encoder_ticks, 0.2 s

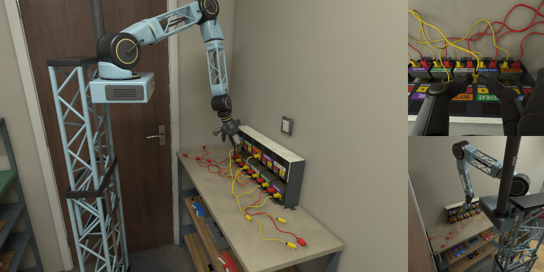R joints -39 63 -18 120 -17 -23 -49, 618 206 201, 37 6 -93, -17 98 -1, 7, tips 0 -18 175, 30 126 156, 0 12 177, -30 123 158. Torso joints 953. Base. Camera 285 -1076 737, 11 94 -34, 99 -11 2
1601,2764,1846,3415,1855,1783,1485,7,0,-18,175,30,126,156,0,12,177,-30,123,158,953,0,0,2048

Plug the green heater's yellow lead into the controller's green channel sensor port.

1624,2770,1865,3381,1794,1789,1461,0,0,6,163,30,126,156,0,-23,156,-30,127,154,953,0,0,2048
